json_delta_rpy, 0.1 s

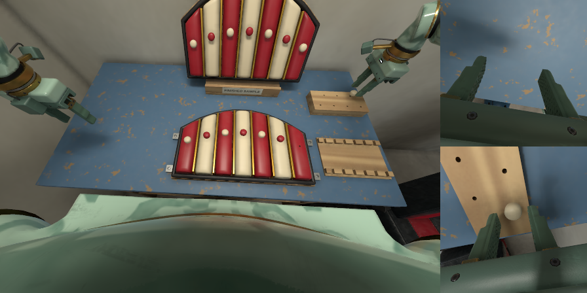R 595 -482 68, 0 0 -100, 100 -1 0, 36. L 376 419 126, 0 0 -100, 0 -100 0, 68. Base. Head 3 66. Camera 156 3 471, 41 2 -91, 5 -100 0

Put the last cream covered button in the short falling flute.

{"right": {"position": {"x": 0.0, "y": 0.1, "z": -5.0}, "rotation": {"roll": 0.0, "pitch": -0.2, "yaw": 0.0}}}
